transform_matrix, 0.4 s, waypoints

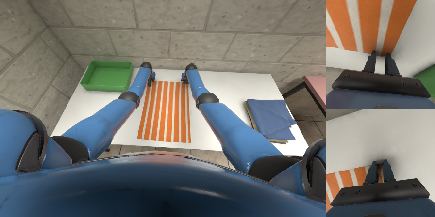R 760 -130 18, 36 -1 -93, -3 -100 0, 18. L 758 168 18, 37 0 -93, -1 100 0, 28. Base. Head 5 62. Camera 91 5 764, 47 4 -88, 9 -100 0
right matrix: 0.932 -0.027 0.362 0.760 -0.025 -1.000 -0.011 -0.130 0.362 0.001 -0.932 0.018; gripper: 0.018
left matrix: -0.929 -0.012 0.370 0.758 -0.011 1.000 0.005 0.168 -0.370 0.000 -0.929 0.018; gripper: 0.028
base: 0.000 0.000 0.000
head: 0.086 1.082

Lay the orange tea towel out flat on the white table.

right matrix: 0.934 -0.027 0.355 0.760 -0.024 -1.000 -0.012 -0.124 0.355 0.003 -0.935 0.012; gripper: 0.009
left matrix: -0.934 -0.012 0.358 0.758 -0.012 1.000 0.003 0.161 -0.358 -0.001 -0.934 0.011; gripper: 0.011
